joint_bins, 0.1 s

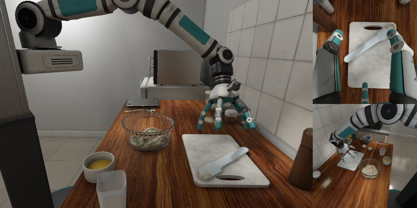R joints 49 71 56 -34 55 -111, 437 -611 106, -31 -34 -89, 8 92 -38, 158, tips 0 -90 147, 86 -28 147, 53 72 147, -52 73 147, -87 -28 147. Torso joints 773. Camera -121 -827 358, 67 68 -30, 71 -70 1

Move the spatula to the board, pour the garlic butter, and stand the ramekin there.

128 127 130 128 127 129 255 128 132 128 127 128 128 127 127 128 129 127 128 129 128 128 128
